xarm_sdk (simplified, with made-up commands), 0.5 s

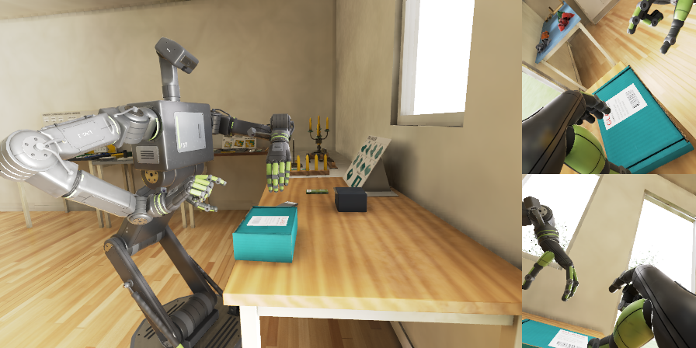R 336 -194 161, 78 52 -35, 43 -3 90, 50, tips 15 3 124, 15 90 125, 6 44 74, -10 40 66, -21 39 59. L 446 -28 164, 1 0 -100, -26 96 0, 83, tips 15 2 125, 21 -96 125, 4 -96 125, -13 -97 122, -28 -97 106. Base. Camera 785 -818 360, -43 88 -18, 90 43 -4
right.set_servo_cartesian([335.9, -193.5, 161.0, 111.2, -14.3, 117.9])
right.set_gripper_position(438)
right.move_thumb(15.0, 2.5, 124.4)
right.move_index(15.1, 90.2, 125.3)
right.move_middle(6.4, 43.8, 74.3)
right.move_ring(-10.0, 40.2, 66.0)
right.move_little(-21.0, 38.7, 59.5)
left.set_servo_cartesian([446.3, -27.6, 163.6, -179.9, 0.3, -164.8])
left.set_gripper_position(738)
left.move_thumb(14.7, 2.3, 124.6)
left.move_index(20.9, -95.7, 125.4)
left.move_middle(4.1, -96.3, 125.4)
left.move_ring(-12.9, -96.7, 121.8)
left.move_little(-27.7, -96.6, 106.2)
base.move(0.0, 0.0, 0.0)

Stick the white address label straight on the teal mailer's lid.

right.set_servo_cartesian([335.7, -193.3, 161.0, 111.2, -14.3, 117.9])
right.set_gripper_position(436)
right.move_thumb(15.0, 2.7, 123.8)
right.move_index(15.2, 89.7, 125.3)
right.move_middle(6.3, 43.9, 73.8)
right.move_ring(-10.1, 40.6, 65.4)
right.move_little(-20.6, 38.8, 59.6)
left.set_servo_cartesian([420.3, 19.9, 189.3, -180.2, -0.1, -164.9])
left.set_gripper_position(737)
left.move_thumb(14.1, 2.2, 124.5)
left.move_index(20.9, -95.6, 125.3)
left.move_middle(4.3, -96.5, 125.9)
left.move_ring(-12.8, -96.3, 121.8)
left.move_little(-27.7, -96.7, 106.2)
base.move(0.0, -0.1, 0.0)
